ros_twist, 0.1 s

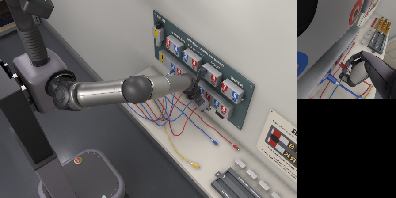R 548 -355 140, 40 39 -83, 6 -91 -40, 0, tips 15 30 89, 16 48 91, 5 38 52, -8 36 47. Base. Camera -143 -952 1269, 36 52 -77, 80 -60 -4

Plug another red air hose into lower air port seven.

twist: {linear: {x: 0.004, y: -0.003, z: 0.011}, angular: {x: -0.40, y: -0.04, z: -0.02}}
gripper: {position: 0.000}
thumb: {thumb_x: -0.001, thumb_y: 0.021, thumb_z: -0.010}
index: {index_x: 0.002, index_y: -0.020, index_z: -0.020}
middle: {middle_x: 0.000, middle_y: 0.000, middle_z: 0.000}
ring: {ring_x: 0.000, ring_y: 0.000, ring_z: 0.000}
cmd_vel: {linear: {x: 0.000, y: 0.000}, angular: {z: 0.00}}
